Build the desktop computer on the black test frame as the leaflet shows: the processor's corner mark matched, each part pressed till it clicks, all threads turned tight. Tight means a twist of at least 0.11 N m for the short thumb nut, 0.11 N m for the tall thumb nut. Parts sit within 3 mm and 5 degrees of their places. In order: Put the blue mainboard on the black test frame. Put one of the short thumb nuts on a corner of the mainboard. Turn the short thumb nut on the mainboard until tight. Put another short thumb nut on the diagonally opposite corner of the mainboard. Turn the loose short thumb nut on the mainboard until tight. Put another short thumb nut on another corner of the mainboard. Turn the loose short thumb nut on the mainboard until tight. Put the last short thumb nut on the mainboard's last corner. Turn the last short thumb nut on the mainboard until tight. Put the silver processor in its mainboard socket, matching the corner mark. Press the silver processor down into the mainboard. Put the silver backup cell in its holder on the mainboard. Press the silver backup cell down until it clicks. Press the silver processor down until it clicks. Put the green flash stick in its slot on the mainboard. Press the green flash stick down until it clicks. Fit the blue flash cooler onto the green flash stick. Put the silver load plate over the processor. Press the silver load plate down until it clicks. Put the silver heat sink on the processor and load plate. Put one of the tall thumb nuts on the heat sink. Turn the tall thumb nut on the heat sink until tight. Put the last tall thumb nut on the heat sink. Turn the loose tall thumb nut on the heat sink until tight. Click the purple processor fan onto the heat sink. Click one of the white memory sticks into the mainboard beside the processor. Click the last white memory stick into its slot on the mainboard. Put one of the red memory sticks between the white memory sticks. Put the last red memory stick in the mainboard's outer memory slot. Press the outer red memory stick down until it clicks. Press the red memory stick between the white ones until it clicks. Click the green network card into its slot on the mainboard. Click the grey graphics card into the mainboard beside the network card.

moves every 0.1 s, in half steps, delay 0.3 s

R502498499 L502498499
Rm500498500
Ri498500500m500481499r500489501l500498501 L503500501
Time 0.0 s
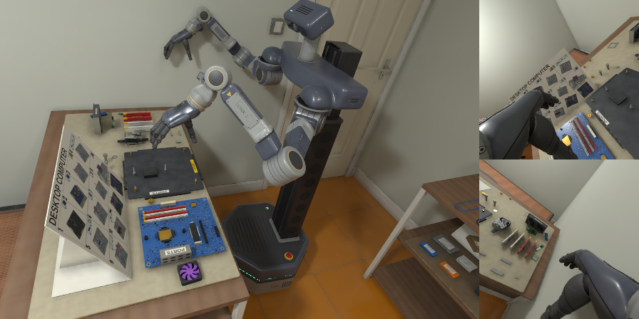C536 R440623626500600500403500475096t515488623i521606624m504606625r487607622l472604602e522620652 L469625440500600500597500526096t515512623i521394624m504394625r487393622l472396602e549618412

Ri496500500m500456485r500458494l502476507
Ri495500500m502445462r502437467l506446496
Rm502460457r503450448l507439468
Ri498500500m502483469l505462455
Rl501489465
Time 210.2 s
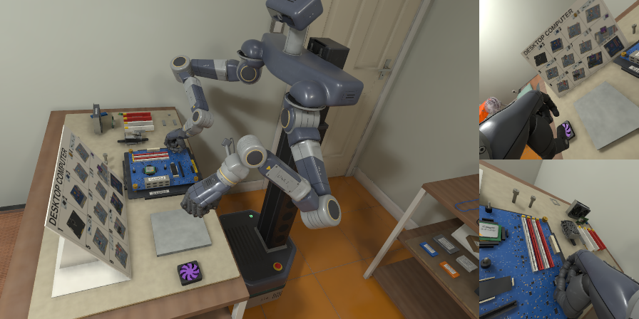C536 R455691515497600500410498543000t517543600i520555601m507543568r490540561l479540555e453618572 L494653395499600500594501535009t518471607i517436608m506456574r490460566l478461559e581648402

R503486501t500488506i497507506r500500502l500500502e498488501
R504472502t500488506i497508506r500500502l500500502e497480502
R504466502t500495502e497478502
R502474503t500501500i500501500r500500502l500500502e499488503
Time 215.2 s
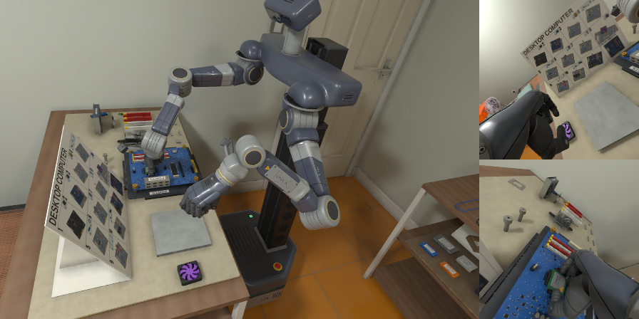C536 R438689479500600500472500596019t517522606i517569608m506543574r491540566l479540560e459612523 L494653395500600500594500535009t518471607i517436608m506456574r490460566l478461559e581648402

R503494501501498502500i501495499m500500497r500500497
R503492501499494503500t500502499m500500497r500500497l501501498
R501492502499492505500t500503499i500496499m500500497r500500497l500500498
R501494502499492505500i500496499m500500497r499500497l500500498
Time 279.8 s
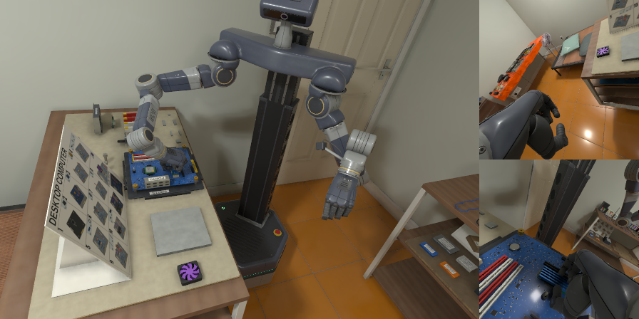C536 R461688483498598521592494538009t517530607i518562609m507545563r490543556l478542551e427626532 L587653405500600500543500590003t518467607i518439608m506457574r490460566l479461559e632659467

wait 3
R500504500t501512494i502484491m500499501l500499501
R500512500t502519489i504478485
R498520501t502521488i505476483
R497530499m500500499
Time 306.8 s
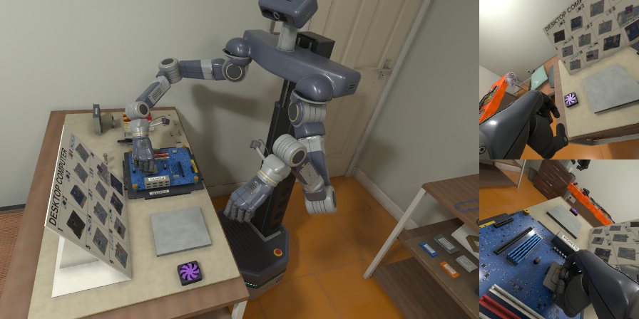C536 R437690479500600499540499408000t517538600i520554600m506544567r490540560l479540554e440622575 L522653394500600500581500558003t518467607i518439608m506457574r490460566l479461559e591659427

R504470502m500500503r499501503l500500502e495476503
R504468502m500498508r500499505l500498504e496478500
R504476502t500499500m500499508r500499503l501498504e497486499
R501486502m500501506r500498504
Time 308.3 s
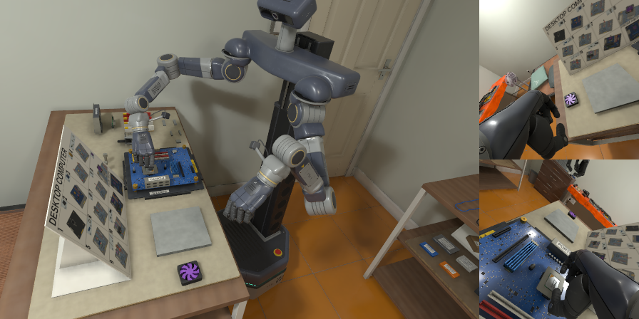C536 R437683478500600500541500409018t517524606i517570608m506544575r490540566l478539560e439617575 L522653394500600500581500558003t518467607i518439608m506457574r490460566l479461559e591659427

hold
hold
hold
hold
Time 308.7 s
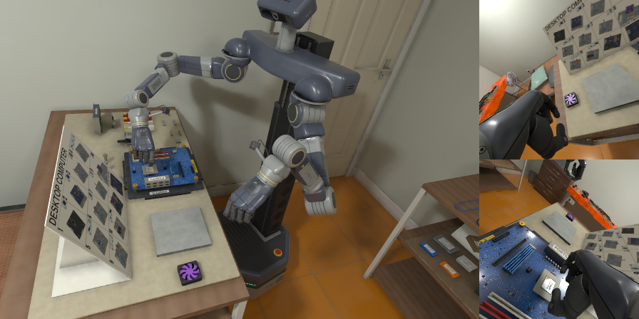C536 R437678478500600500541500409018t517524606i517570608m506544575r490540566l478539560e438615576 L522653394500600500581500558003t518467607i518439608m506457574r490460566l479461559e591659427

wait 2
Rt500499501i500502502
Rt501494508i500509510m499500511
Rt500482516i501522516m498511532
Rt500471516i505526514m499541547
Rt500471507i505523505m501555536
Rt498482500i505512500m502545517
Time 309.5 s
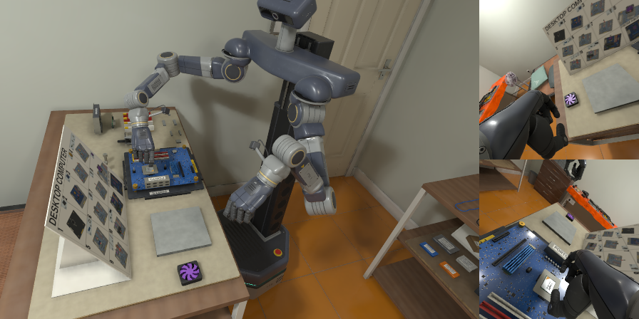C536 R437678478500600500541500409031t518517616i517582619m506544589r490540566l478539560e438615576 L522653394500600500581500558003t518467607i518439608m506457574r490460566l479461559e591659427

Ri503506499m501527502
hold
Rt499499500
Rm500502500
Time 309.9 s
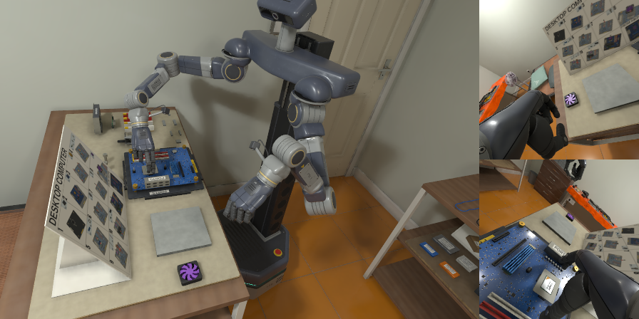C536 R437678478500600500541500409096t516488623i523605624m506601626r490540566l478539560e438615576 L522653394500600500581500558003t518467607i518439608m506457574r490460566l479461559e591659427

R497496511t500513501i500492501m500491500
R488494523t500513502i500488501m500488500
R475492548t500514501i500489500m500489500e509496539
R458488577500502500500i500494499e516494558
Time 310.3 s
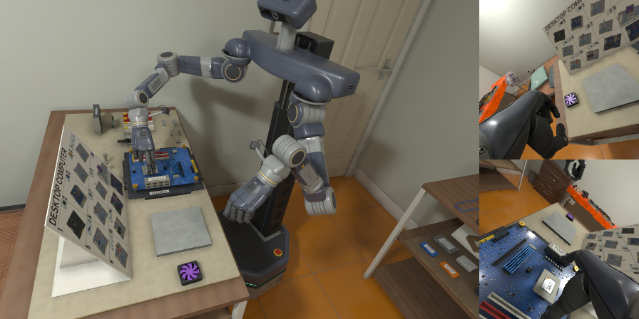C536 R437678479500600500541500409096t515490623i524603625m506604626r490540566l478539560e439615576 L522653394500600500581500558003t518467607i518439608m506457574r490460566l479461559e591659427

R444482597500504500500m500495500e523496570
R438482607t500514499i500482500m500485500e528498570
R437482608500502500500t500506498i500490500m500490500e528494562
R438480607500504500500t500496499i500503499m500502500e527492553
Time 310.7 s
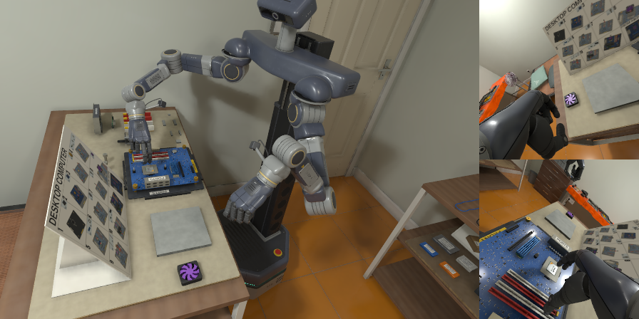C536 R428676494500600500539500408072t515505626i523592626m506593625r490540566l478539560e442614588 L522653394500600500581500558003t518467607i518439608m506457574r490460566l479461559e591659427

R438482607e528496546
R438482607503502501500e523498535
R446500593502502499500i500502500e515502521
R460528569e507510508
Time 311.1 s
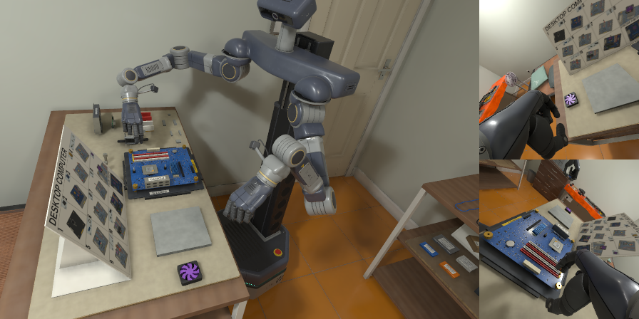C536 R414672518500600499537499407067t515506625i524588625m506588626r490540566l478539560e449613601 L522653394500600500581500558003t518467607i518439608m506457574r490460566l479461559e591659427

R478542541
R491534517501500502500
R500520504
hold
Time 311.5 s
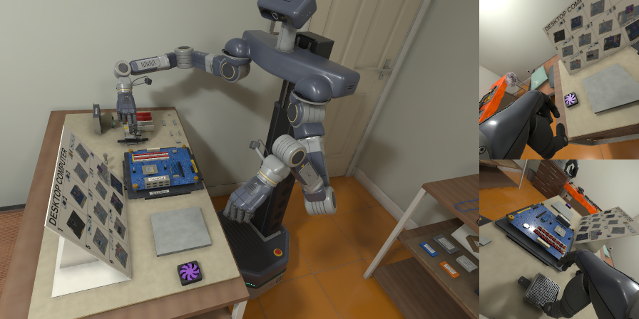C536 R405676534500600499536499407071t515504624i524590625m506590626r490540566l478539560e452616604 L522653394500600500581500558003t518467607i518439608m506457574r490460566l479461559e591659427

R504500500
R502500499
hold
hold
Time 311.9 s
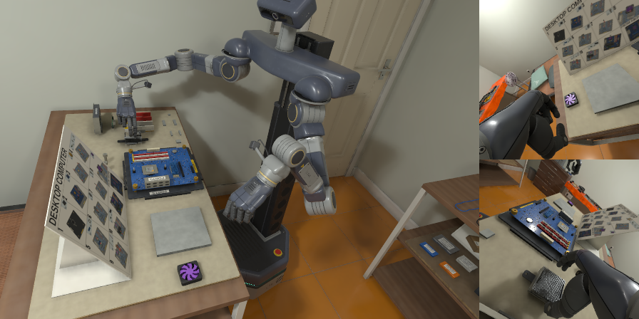C536 R405679534500600500536500407071t515504624i524590625m506590626r490540566l478539560e452617604 L522653394500600500581500558003t518467607i518439608m506457574r490460566l479461559e591659427

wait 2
R503502501500502500500
R503506501
R503516501500502500500
R502524499500502500500
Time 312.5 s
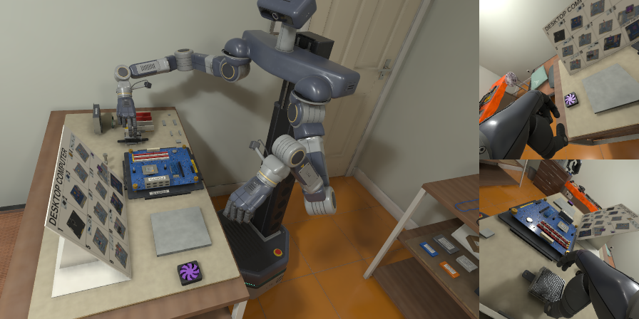C536 R405679534500600500536500407071t515504624i524590625m506590626r490540566l478539560e452617604 L522653394500600500581500558003t518467607i518439608m506457574r490460566l479461559e591659427

R502526499
R503526501
R503520501
R501510502
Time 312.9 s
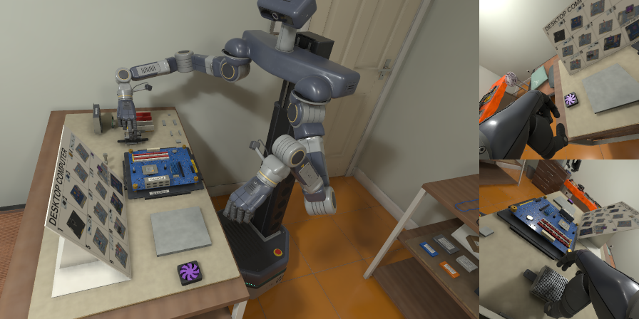C536 R405683534500600500535500406071t515504624i524590625m506590626r490540566l478539560e452620604 L522653394500600500581500558003t518467607i518439608m506457574r490460566l479461559e591659427

R502504499
R502500499
hold
hold
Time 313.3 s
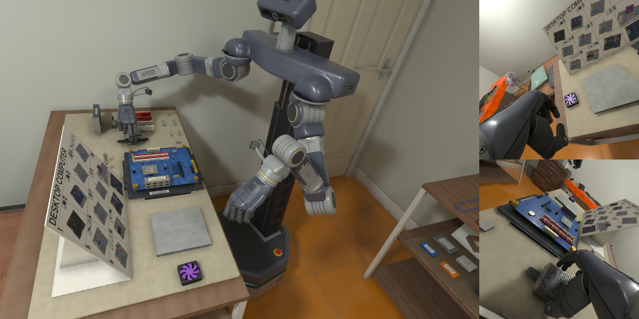C536 R405687534500600500535500406071t515504624i524590625m506590626r490540566l478539560e453622603 L522653394500600500581500558003t518467607i518439608m506457574r490460566l479461559e591659427

hold
Rt500505500i500495500m500495500
hold
Rt500505500i500495500m500495500
Rt500505500i500495500m500495500
Rt500505500i500495500m500495500
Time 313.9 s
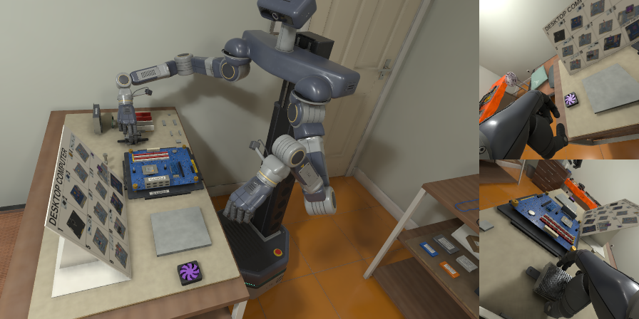C536 R405687534500600500535500406067t515506624i523587625m506587626r490540566l478539560e453622603 L522653394500600500581500558003t518467607i518439608m506457574r490460566l479461559e591659427

Rt500504500i500495500m500495500
Rt500499500i500499500m500499500
Rt501515498i500493499m500493498r500500499l501500499
Rt502532494i499486498m500486496r500500497l501500497
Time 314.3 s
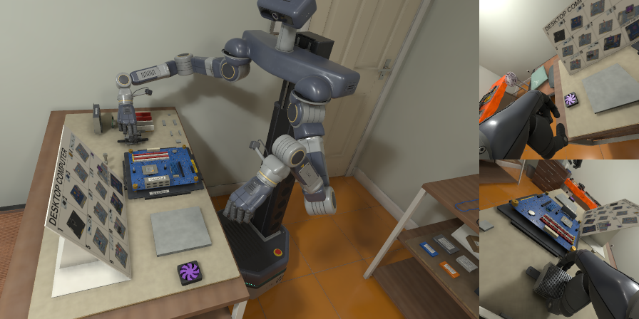C536 R405687534500600500535500406056t515511624i524582625m506582626r490540566l478539560e453622603 L522653394500600500581500558003t518467607i518439608m506457574r490460566l479461559e591659427

Rt503544488i498479497m500480494
R503492501t503542488r500500497l501500497
R503480501t504543487i498477496m499477494r500500497l500500498e497484502
R508462490r500500497l500500498e495474503
R518446473t504543486r500500497l500500498e494470501
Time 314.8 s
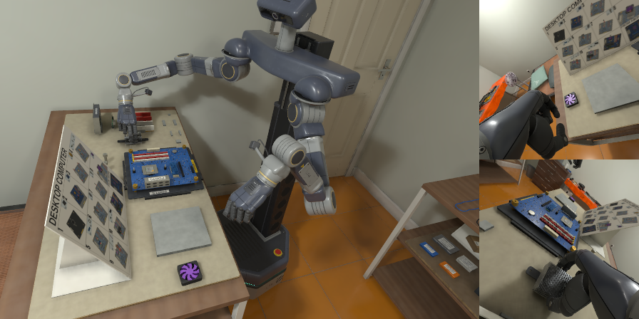C536 R405687534500600500535500406052t515514624i523580625m506580625r490540563l479539557e453622603 L522653394500600500581500558003t518467607i518439608m506457574r490460566l479461559e591659427

R531444451e490472495
R545456431m500478493r500501497l500501498e488482488
R553468417e482486478
R553474414502500499500e477484469
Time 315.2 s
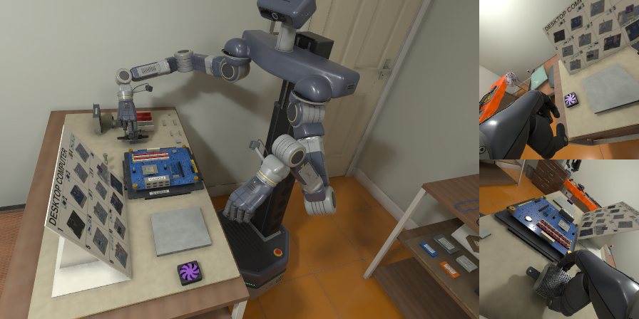C536 R408679530500600500534500406051t515513625i523580626m505580626r490540560l479540554e451616604 L522653394500600500581500558003t518467607i518439608m506457574r490460566l479461559e591659427

R554476416r499501499l500501498e476486463
R553474414e474486457
R553474414e473482451
R554476416r500501499e473478447
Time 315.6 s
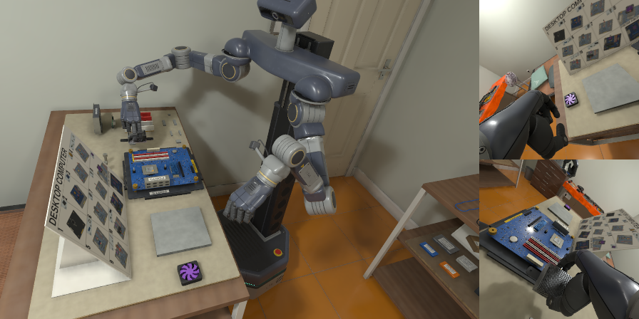C536 R418672512500600501535501406051t515514625i523580626m506580626r490541558l478541553e447613598 L522653394500600500581500558003t518467607i518439608m506457574r490460566l479461559e591659427

R554480416499500498500e474482441
R553486417e476486437
R544504429e482498443
R530534454e490514460
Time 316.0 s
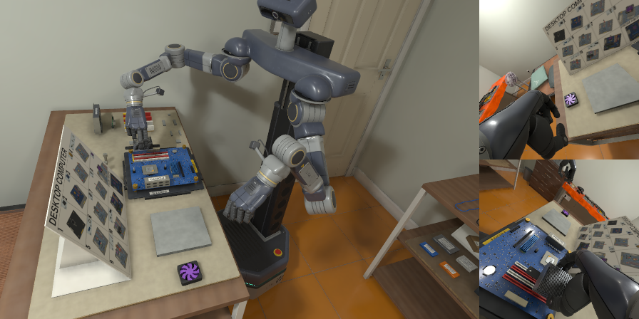C536 R430667492501600501535501406051t515514625i523580626m506580626r490542557l478541551e441608586 L522653394500600500581500558003t518467607i518439608m506457574r490460566l479461559e591659427

R517544478
R506534494
R501518502
R501506502
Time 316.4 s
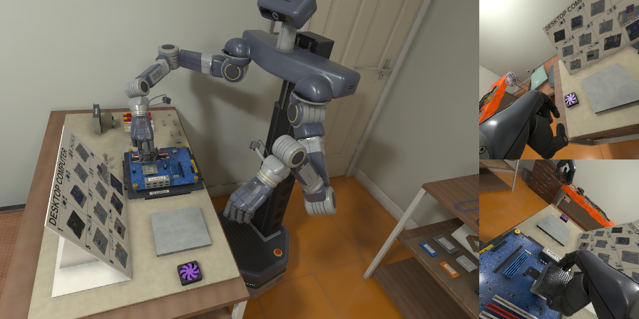C536 R438671479501600501535501406051t515514625i523580626m506580626r490542556l478541551e438610577 L522653394500600500581500558003t518467607i518439608m506457574r490460566l479461559e591659427

hold
hold
hold
hold
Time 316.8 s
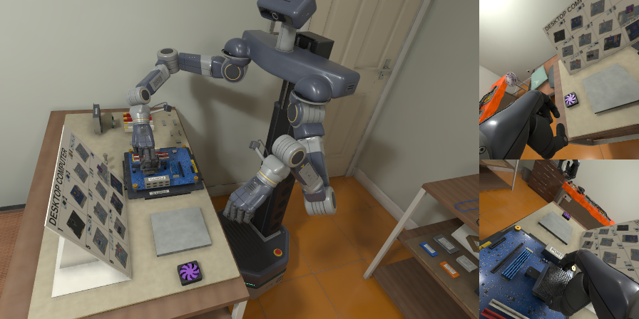C536 R438675478501600501535500406051t515514625i523580626m506580626r490542556l478541551e438612576 L522653394500600500581500558003t518467607i518439608m506457574r490460566l479461559e591659427

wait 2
R501498502
R501502502
R501506502501498502500
R501508502
R503508501
R501510502
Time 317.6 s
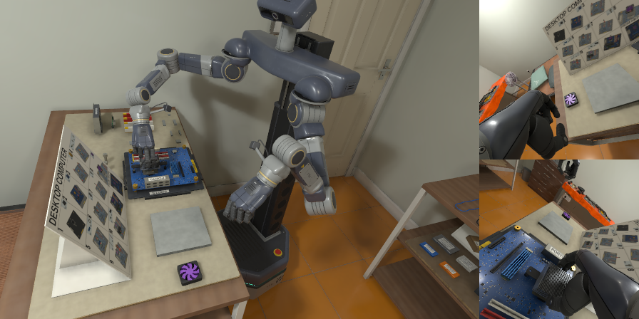C536 R438676478501600501535501406051t515514625i523580626m506580626r490542556l478541551e438612576 L522653394500600500581500558003t518467607i518439608m506457574r490460566l479461559e591659427

R501510502
R502508503
R501504502
R501502502
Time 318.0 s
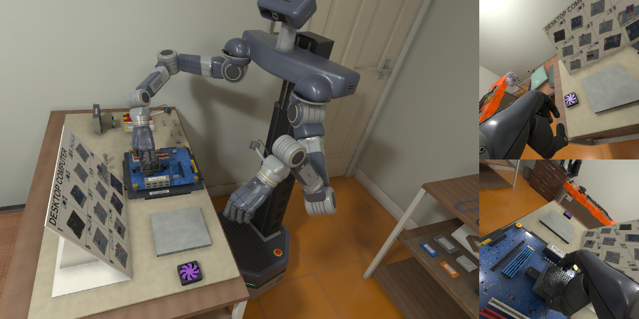C536 R438678478501600501535501406051t515514625i523580626m506580626r490542556l478541551e438614576 L522653394500600500581500558003t518467607i518439608m506457574r490460566l479461559e591659427

hold
hold
R501500502502500499500
hold
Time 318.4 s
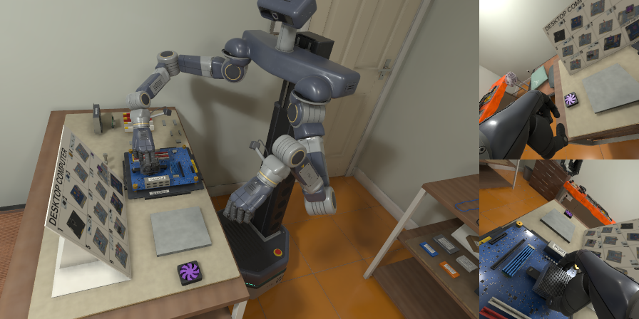C536 R438679478500600501535501406051t515514625i523580626m506580625r490542556l478541551e438614576 L522653394500600500581500558003t518467607i518439608m506457574r490460566l479461559e591659427

hold
Rt501523496i499488499m500488498
Rt500501500i500500501m500499500
Rt500499500i500502500m500501500
Rt500498500i500503500m500503500
Rt500497500i500503500m500504500
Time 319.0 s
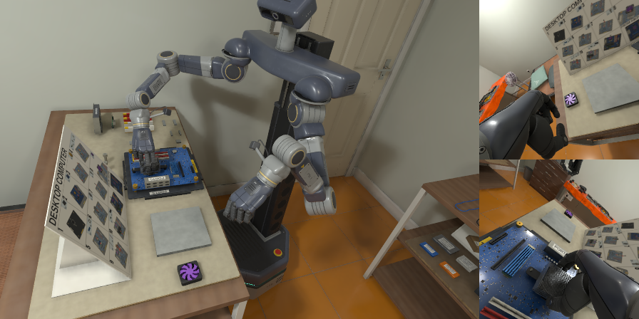C536 R438679478501600502535502407053t515512625i523581626m506580626r490542556l478541551e438614575 L522653394500600500581500558003t518467607i518439608m506457574r490460566l479461559e591659427

Rt500492500i500507500m500508500r500499502l500499501
Rm500506500l501497503
Rt500497499i500502499m500502499r500499506l501498505
R503496501t500501500r500499504
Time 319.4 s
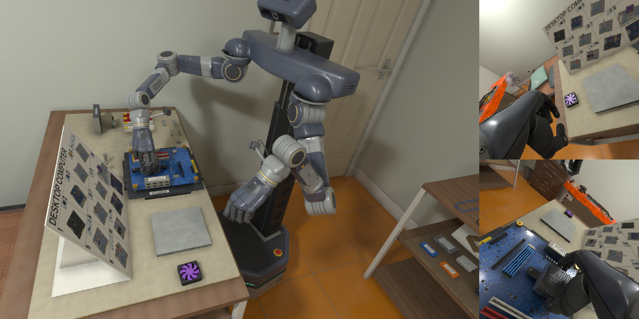C536 R438680478501600502535502407063t515508625i523585626m506586626r490542557l478541551e438614575 L522653394500600500581500558003t518467607i518439608m506457574r490460566l479461559e591659427

R501488502t500502500
R501478502r500500502l500500502
R501466502t500501500r500500502e497478499
R503464501r500500502l500500502e497476499
